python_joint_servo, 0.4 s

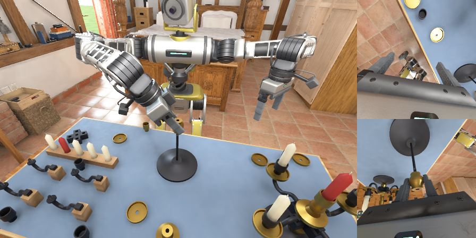R joints 103 14 -98 61 134 -76 115, 512 32 188, -18 54 -82, -95 -31 0, 35. L joints 123 74 -110 114 -77 97 -100, 370 340 166, 0 0 -100, 66 -75 0, 110. Torso joints 353. Base. Camera 895 63 488, -81 -6 -59, -8 100 1
right.servo_j([1.793, 0.245, -1.717, 1.069, 2.346, -1.321, 2.000])
right.gripper.move(0.035)
left.servo_j([2.150, 1.299, -1.925, 1.992, -1.352, 1.699, -1.744])
left.gripper.move(0.110)
torso.move(0.353)
base.move(0.000, 0.000, 0.000)

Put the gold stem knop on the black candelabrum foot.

right.servo_j([1.775, 0.250, -1.720, 1.080, 2.335, -1.304, 1.995])
right.gripper.move(0.025)
left.servo_j([2.150, 1.300, -1.925, 1.993, -1.352, 1.699, -1.744])
